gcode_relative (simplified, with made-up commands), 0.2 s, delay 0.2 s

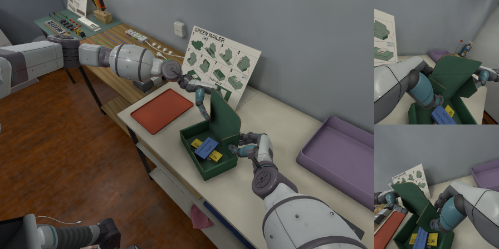R 667 -96 150, -9 82 -56, 100 10 -2, 24, tips 20 28 153, 30 72 155, 6 72 155. L 691 61 152, -27 -77 -57, -94 33 1, 29, tips 21 -27 153, 30 -78 155, 6 -73 155. Base. Camera 295 -381 778, 33 57 -75, 81 -58 -7

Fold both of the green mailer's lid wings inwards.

T1 G91 G1 X3.0 Y0.7 Z-0.1 A-0.2 B-0.1 C-1.1 S17.6
T1 M100 (thumb) -0.1 3.7 -0.4
T1 M100 (index) 0.0 -3.2 -1.0
T1 M100 (middle) 0.0 -1.5 0.0
T2 G91 G1 X1.8 Y-1.8 Z0.6 A0.0 B0.0 C0.5 S0.0
T2 M100 (thumb) 2.6 -21.1 -7.0
T2 M100 (index) -1.0 13.2 -5.6
T2 M100 (middle) 1.0 8.1 -3.0
